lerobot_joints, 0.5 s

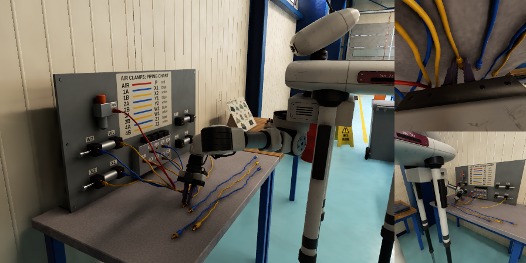R joints -68 101 110 127 -73 -95 -154, 603 165 877, -4 50 -86, -100 -6 0, 14. Torso joints 672. Base. Camera 63 1070 1443, 46 -85 -24, -88 -48 1
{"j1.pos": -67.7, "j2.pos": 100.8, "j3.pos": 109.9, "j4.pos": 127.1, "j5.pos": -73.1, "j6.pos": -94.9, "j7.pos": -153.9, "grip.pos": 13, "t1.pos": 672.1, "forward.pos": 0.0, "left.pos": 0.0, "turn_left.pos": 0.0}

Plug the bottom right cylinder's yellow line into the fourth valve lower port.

{"j1.pos": -69.5, "j2.pos": 102.7, "j3.pos": 107.5, "j4.pos": 129.7, "j5.pos": -74.9, "j6.pos": -95.8, "j7.pos": -151.9, "grip.pos": 0, "t1.pos": 672.2, "forward.pos": 0.2, "left.pos": -0.1, "turn_left.pos": 0.0}
